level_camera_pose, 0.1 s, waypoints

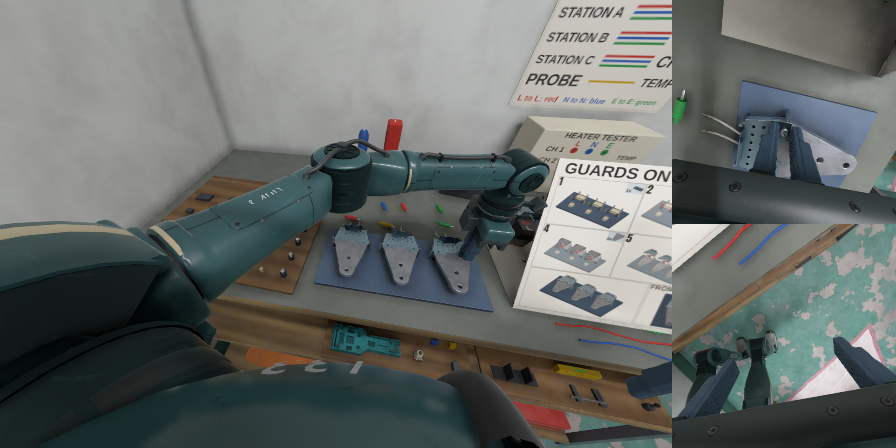R 434 341 36, 0 100 0, 87 0 -49, 110. L 305 400 335, 1 100 1, -17 1 -98, 14. Base. Head 29 43. Camera 450, 0 68 73, 100 0 0
R608585259500600500587500451110 L576600334501600501483501402014 B500500500 E500500

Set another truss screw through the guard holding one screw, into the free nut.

L576598334 E498500
